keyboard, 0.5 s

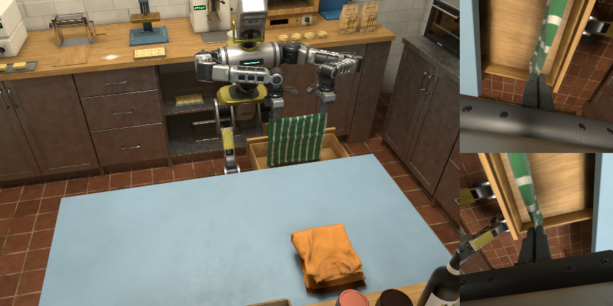R 174 976 1482, 0 100 -1, 18 -1 -98, 2. L 399 975 1522, 0 100 -1, -19 1 98, 2. Base. Camera 1932, -2 62 79, 100 2 0

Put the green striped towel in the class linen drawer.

R> d5 f19 s28 x2 L> d4 f19 s27 i1 x1
